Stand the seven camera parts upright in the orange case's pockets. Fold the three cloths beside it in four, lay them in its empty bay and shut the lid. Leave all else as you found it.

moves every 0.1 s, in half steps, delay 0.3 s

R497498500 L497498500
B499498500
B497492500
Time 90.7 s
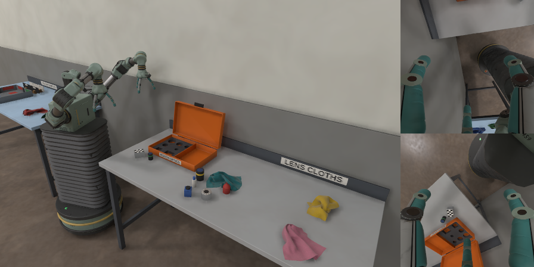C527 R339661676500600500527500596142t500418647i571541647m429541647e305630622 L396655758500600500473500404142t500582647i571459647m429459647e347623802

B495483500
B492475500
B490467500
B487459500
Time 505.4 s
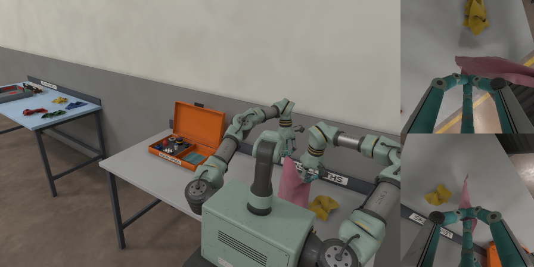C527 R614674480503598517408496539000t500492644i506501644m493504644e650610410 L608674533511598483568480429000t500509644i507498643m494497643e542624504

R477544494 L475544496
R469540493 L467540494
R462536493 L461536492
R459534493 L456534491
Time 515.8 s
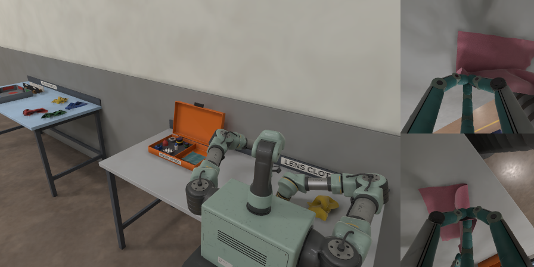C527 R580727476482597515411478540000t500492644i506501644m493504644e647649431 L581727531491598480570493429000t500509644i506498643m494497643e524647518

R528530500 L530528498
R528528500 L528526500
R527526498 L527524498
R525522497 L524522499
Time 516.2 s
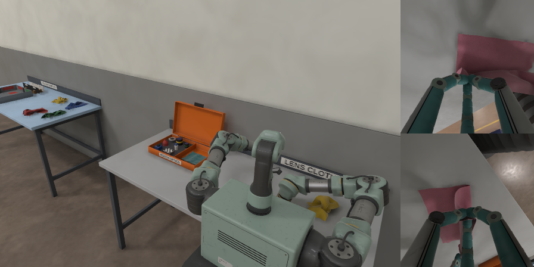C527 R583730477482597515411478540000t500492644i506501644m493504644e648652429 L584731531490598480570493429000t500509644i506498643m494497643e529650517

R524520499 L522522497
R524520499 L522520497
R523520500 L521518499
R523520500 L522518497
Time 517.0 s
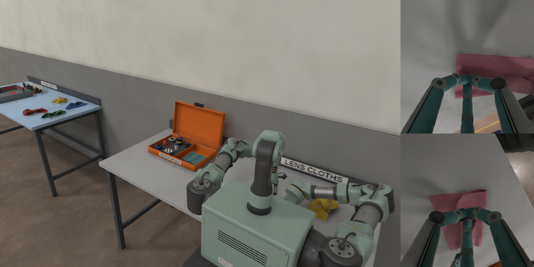C527 R591738477482597515411478540000t500492644i506501644m493504644e652656426 L592739532490598480570493429000t500509644i506498643m494497643e539658513

R514508498 L511508496
hold
hold
hold
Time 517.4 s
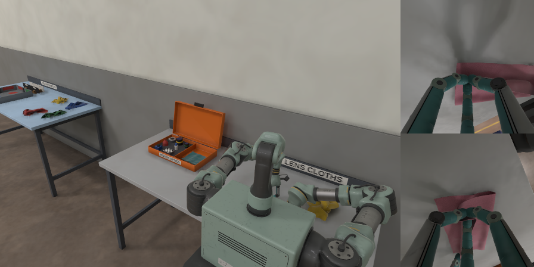C527 R594741477482597515411478540000t500492644i506501644m493504644e653657425 L595742532490598480570493429000t500509644i506498643m494497643e543661511

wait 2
Rt500508495i487496492m513492491 Lt500492495i489505493m511506493
Rt500497499i499503498m501499497 Lt500502499i500498499m500499499
Rt500486502i512510502m489506502 Lt500513502i512491503m488492503
Rt500483503i515512503m485509503 Lt500516502i515489503m484490503
Rt500485503i517512504m484509503 Lt500514503i516490504m484491503
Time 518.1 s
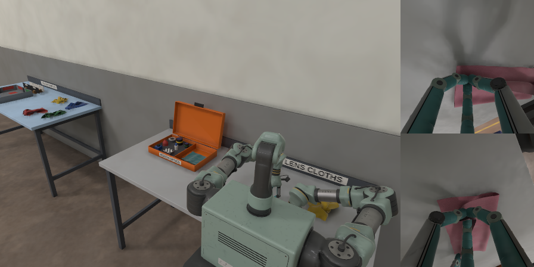C527 R595742477482597515411478540000t500492644i507501644m493504644e653657424 L596742532490598480570493429000t500509644i506498643m494497643e543661511

Rt500493501i509506502m491505501 Lt500506501i508495502m492495501
Rt500498500i503502500m497502500
hold
Ri499499500
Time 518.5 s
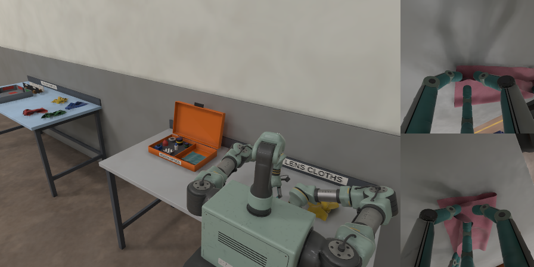C527 R595742477482597515411478540033t500475647i521512646m479512647e653657424 L596742532490598480570493429033t500525647i521488646m479488646e543661511

R498496499 L498496496
R500494497 L500494497
R502492497 L500492497
R505492497 L502490497
R509492495 L502490497
R512490494 L505490497
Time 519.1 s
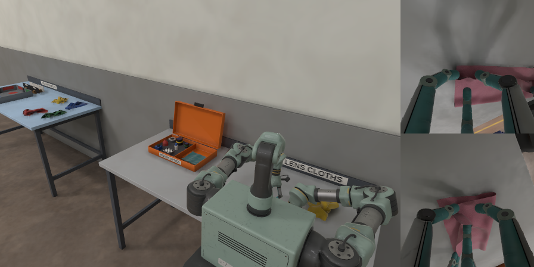C527 R595741477482597515411478540035t500474646i522513647m477513646e653657424 L596742532490598480570493429035t500525647i522487647m478487646e543661510

R516490492 L507488498
R519488492 L510486497
R520486491 L510484497
R523480490 L512478497
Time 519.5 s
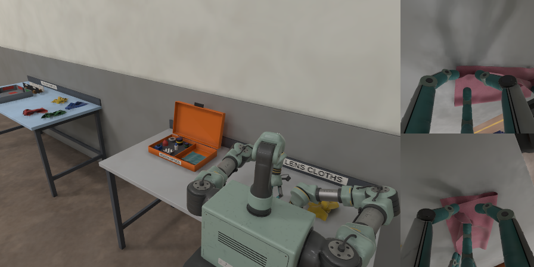C527 R597740477482597515411478540035t500474646i522513647m477513646e654656423 L597741532490598480570493429035t500525647i522487647m478487646e544661510

R523472490 L512472497
R522460492 L510460497
R518448494t500499500i501501500m499500500 L505448497t500501500i501500500m499500500
R511442496500496500500t500491500i509505500m492505500 L498442496500498500500t500509500i508496500m492496500
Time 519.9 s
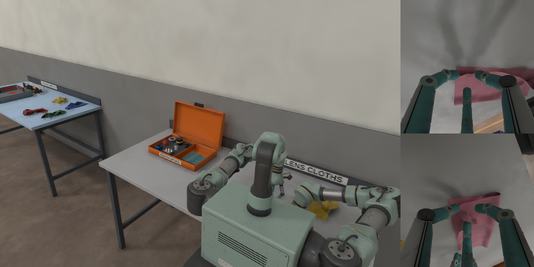C527 R601738476482597515411478540035t500474646i522512647m477513646e657654420 L599738533490598480570493429035t500525647i522487647m478487646e547660508

R508442496501490498500t500483500i516509500m485509500 L491442495500494500500t500518500i515491500m485492500
R508446499501482498500i514508500 L481446495502486501500
R511448499502472497500 L474448494502480501500
R514452501502464497500 L468450492503472502500t500503500
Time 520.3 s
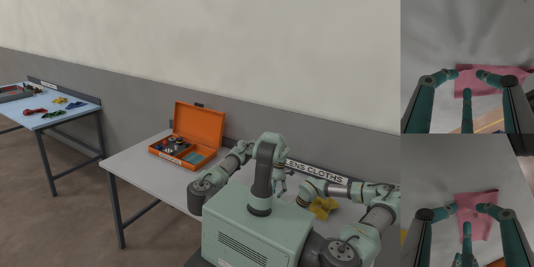C527 R603730475482597515411477539051t500466647i528516647m471516647e658649418 L600731533491598480571493430050t500534647i528484647m472484646e546655509

R517452504504458495500 L463452491503468502500
R519456505504454495500 L462456487503466502500
R519458508504452495500 L462458487503464502500e451460517
R519462508504450495500 L460462486505462504500e448462514
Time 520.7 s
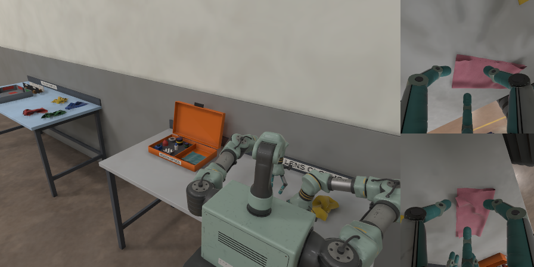C527 R605723476481597513405479523070t500457647i537521647m463522646e659644416 L596723532492598481579494440070t500543647i537478647m463479646e539648512

R518466509504450495500 L460466486506462502500
R518472509502450494500 L461472484506462502500
R520476511502450494500 L463476483503464502500
R518482512504448495500 L463480483503464502500
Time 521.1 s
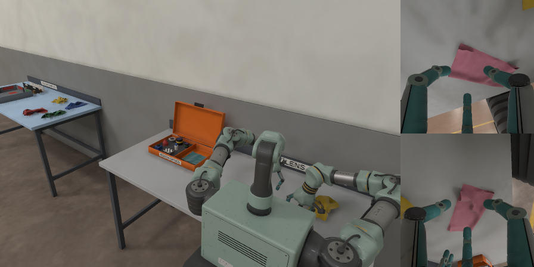C527 R608717477481598510402481497070t500457647i537521647m462522646e658639416 L590717531494598482590497456070t500543647i537478647m463479646e530642515

R517486514504450495500 L464484481503464502500
R516490515505450494500 L464490481503462502500
R514494514505450494500 L465492480505462504500
R516496515505450494500 L465496477505462504500
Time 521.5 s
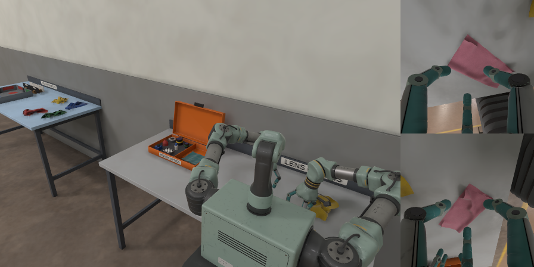C527 R612714479481598506406484470070t500457647i537521647m462522646e657637417 L585715528497598483597499475070t500543647i537478647m463479646e521639517

R515498517504450495500 L466496475505464504500
R513498518504450495500 L469496475504464501500
R512498517504450495500 L469496475504464501500
R511498519504450495500 L472496475504462501500
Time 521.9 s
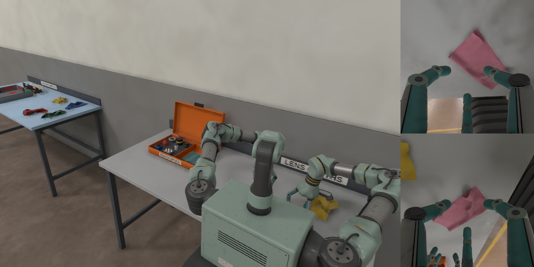C527 R614713482483598504417487446070t500457647i537521647m462522646e655636419 L579714526498599485600501495070t500543647i537478647m463479646e514637518

R509498520504450495500 L473496473503462502500
R509496520505450494500 L473496473505462504500
R508498522505450494500 L474498472505464504500
R508496522505450494500 L475498470505464504500
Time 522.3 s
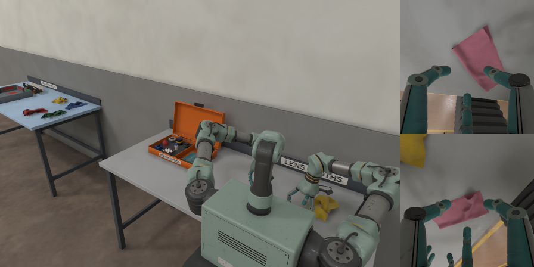C527 R616714485484599501434490425070t500457647i537521647m462522646e652636422 L575714522501599487599501515070t500543647i537478647m463479646e507636519

R505498522504450495500 L475498470503464502500
R505498522504450495500 L478496470503462502500
R503498522504450495500 L478496470504462501500
R503498522504450495500 L481496469506464502500
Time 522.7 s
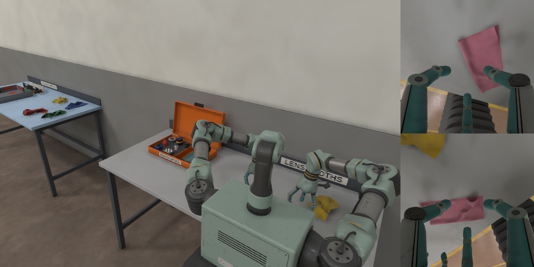C527 R617713489487599499454493412070t500457647i537521647m462522646e650636425 L572714519501599490595503532070t500543647i537478647m463479646e504636519

R501498524505450494500 L481496469506464502500
R501498524505450494500 L482496468505464504500
R498496524505450494500 L482498468503462502500
R498496524504450495500 L485498468503462502500
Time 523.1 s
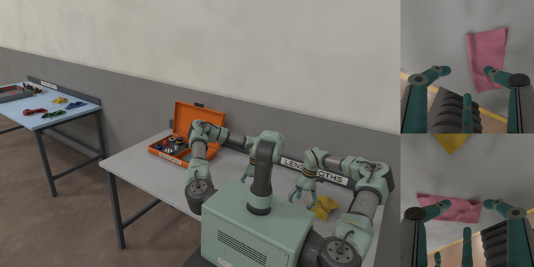C527 R618714493490599498482496402070t500457647i537521647m462522646e645636429 L568714514502600493585502552070t500543647i537478647m463479646e499636519

R496496525504450495500 L485498468503462502500
R496498525504450495500 L488498467505464504500
R494498523505450494500 L489498466505464504500
R493498525505450494500 L491498467506464502500e506494499
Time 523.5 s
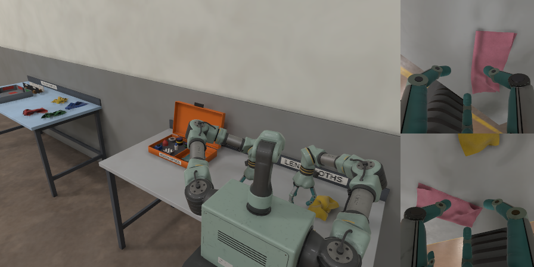C527 R618713498494600498509498400070t500457647i537521647m462522646e641637433 L565714510502600495573502569070t500543647i537478647m463479646e497636519

R491498524504450495500 L491496467506464502500
R491498524504452495500 L492496468503464502500
R491498521504456495500 L494496469503466502500
R491498518504462495500 L496498473503470502500
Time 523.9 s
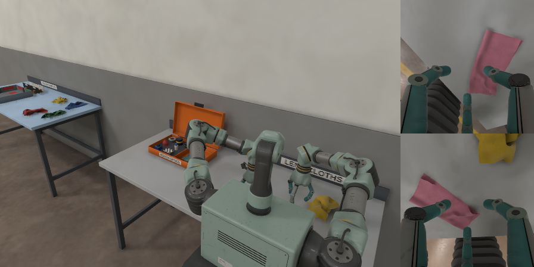C527 R617714502497600498536500407070t500457647i537521647m462522646e637637436 L564714505501600498558501582070t500543647i537478647m463479646e497635519

R492496514502470497500 L497498478503476502500
R495496509501478498500
hold
R498498499 L499496494500496500500
